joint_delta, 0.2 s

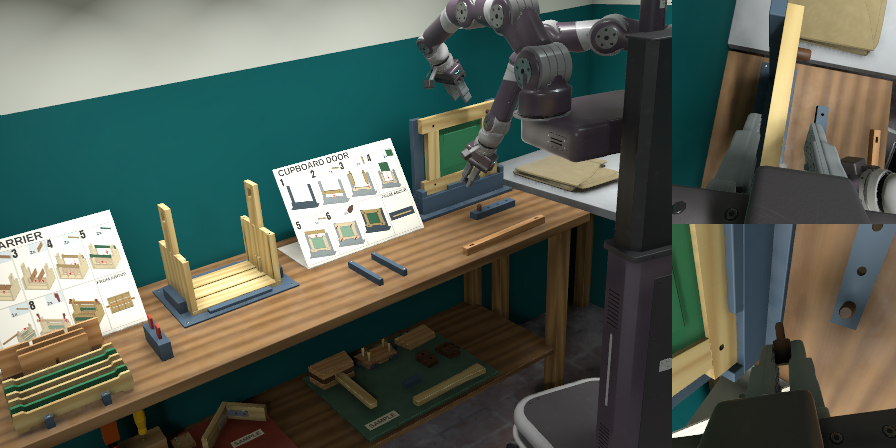R joints -41 79 1 77 45 -9 50, 500 160 124, 43 23 -87, -72 -50 -48, 14. L joints 4 44 33 42 -143 -60 82, 620 113 363, 15 -52 -84, -97 -26 -1, 42. Torso joints 873. Base. Camera -1279 1090 832, 89 -25 -38, -30 -95 -9

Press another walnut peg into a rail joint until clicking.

R472543502491346381532486 L500500509491500500501500 T502 B500500500
